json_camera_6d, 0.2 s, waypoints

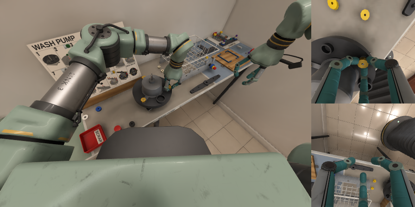R 412 -122 483, 0 52 85, -96 23 -14, 45, tips 0 -30 147, 26 15 146, -26 15 146. L 79 -99 606, -9 53 84, 99 11 3, 19, tips 0 17 145, 14 -11 145, -17 -6 145. Base. Camera 556, 0 -53 -85
{"right": {"position": [0.412, -0.122, 0.483], "rotation": [0.268, 0.820, -0.506, -0.963, 0.229, -0.140], "gripper": 0.045, "thumb": [0.000, -0.030, 0.147], "index": [0.026, 0.015, 0.146], "middle": [-0.026, 0.015, 0.146]}, "left": {"position": [0.079, -0.099, 0.606], "rotation": [0.074, -0.838, 0.541, 0.993, 0.110, 0.034], "gripper": 0.019, "thumb": [0.000, 0.017, 0.145], "index": [0.014, -0.011, 0.145], "middle": [-0.017, -0.006, 0.145]}, "base": [0.000, 0.000, 0.000]}

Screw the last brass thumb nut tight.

{"right": {"position": [0.412, -0.122, 0.482], "rotation": [0.268, 0.820, -0.506, -0.963, 0.230, -0.139], "gripper": 0.045, "thumb": [0.000, -0.030, 0.147], "index": [0.026, 0.015, 0.146], "middle": [-0.026, 0.015, 0.146]}, "left": {"position": [0.078, -0.099, 0.604], "rotation": [0.169, -0.823, 0.543, 0.982, 0.191, -0.018], "gripper": 0.028, "thumb": [0.000, -0.014, 0.124], "index": [-0.022, 0.012, 0.112], "middle": [0.023, 0.013, 0.109]}, "base": [0.000, 0.000, 0.000]}
